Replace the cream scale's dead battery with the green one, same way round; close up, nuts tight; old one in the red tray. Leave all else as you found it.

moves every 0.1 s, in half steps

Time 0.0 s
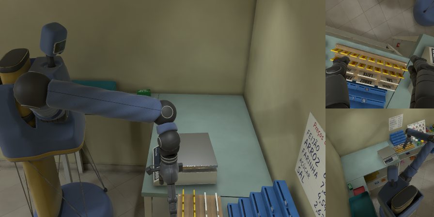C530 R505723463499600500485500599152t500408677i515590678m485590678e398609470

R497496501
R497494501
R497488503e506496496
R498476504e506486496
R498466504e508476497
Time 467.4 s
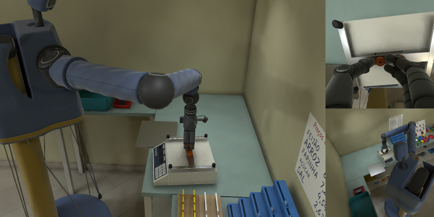C530 R533734564500600500498500400024t500476677i515523678m485523678e494611471

R495496502499402497500
R497498503500402500500e500496500
R496500500500402500500
R497500501500404500500e501496503
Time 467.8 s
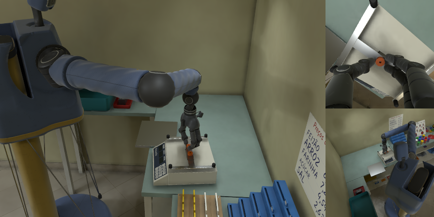C530 R533734564500600500564500423024t500476677i515523678m485523678e494610471

R496502498498434499500
R497498501500474500500
R496498500500494500500
hold
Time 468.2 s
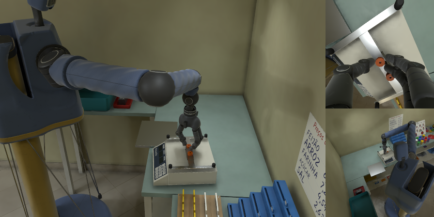C530 R533734564500600500584500446024t500476677i515523678m485523678e494609471

Rt500503500i500498500m500498500
R497496501500502500500t500505500i500495500m500496500
R497496501500504500500t500505500
R497496501500508500500t500501500i500499500m500499500
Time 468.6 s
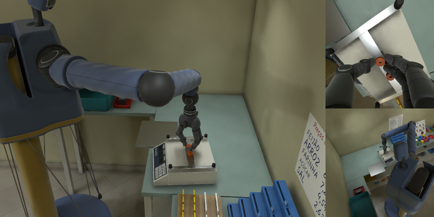C530 R532734564500600500584500445018t500479677i515519678m485520678e494609471

R497498501501510498500t500503498i500499499m500500499
R500498500501510498500t500507497i500497498m500497499
R500496500500512500500t500511495i500493497m500493497
R499496502500518500500t500511496m500494498
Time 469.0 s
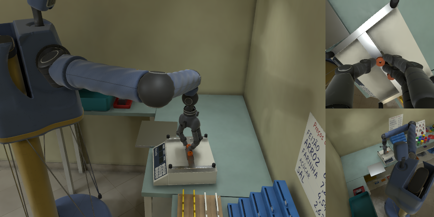C530 R532734564500600500579500439015t500480676i515517677m485517677e494610471

R499496502500526500500t500511496m500495499
R500496500500550500500e501502503
R500496500500578500500
R500496500500594500500t500511496
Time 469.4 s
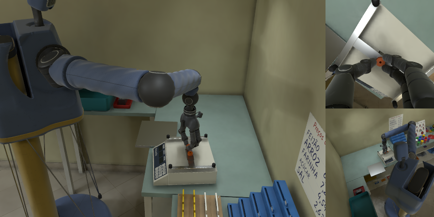C530 R533734564500600500552500415013t500481676i515516676m485516677e494610471

R500496500500596500500i500495499e499506497
R500496500500598500500
R500496500500598500500
R500498500501598498500m500495498e496508494
